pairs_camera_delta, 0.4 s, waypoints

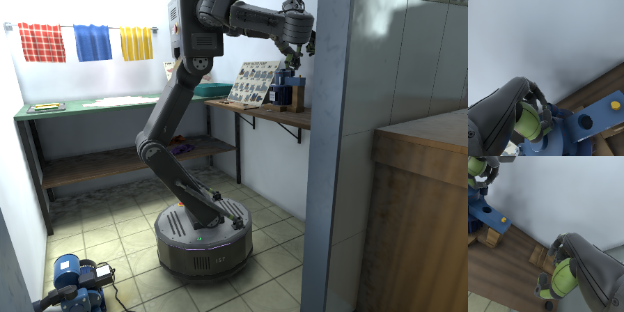R 322 -439 1258, 4 95 32, 87 -19 46, 23, tips 17 21 106, 17 73 107, 6 44 74, -10 40 66, -21 39 60. L 323 -465 1554, 2 94 33, -85 19 -49, 1, tips 18 -35 106, 18 -58 107, 6 -43 66, -9 -40 59, -21 -40 54. Base. Camera 1027, -3 -95 -32

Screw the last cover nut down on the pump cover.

R: position x=+0 y=+0 z=+0 grip=+1 thumb thumb_x=+0 thumb_y=+0 thumb_z=+0 index index_x=+0 index_y=+1 index_z=+0 middle middle_x=+0 middle_y=+0 middle_z=+0 ring ring_x=+0 ring_y=+0 ring_z=+0 little little_x=+0 little_y=+0 little_z=+0 | L: position x=+0 y=-1 z=+0 rotation rx=-0.2 ry=+6.7 rz=+1.8 grip=+4 thumb thumb_x=+0 thumb_y=+4 thumb_z=+1 index index_x=+0 index_y=-3 index_z=-1 middle middle_x=+0 middle_y=+0 middle_z=+2 ring ring_x=+0 ring_y=+0 ring_z=+2 little little_x=+0 little_y=+0 little_z=+0 | base forward=+0 left=+0 turn_left=+0.0
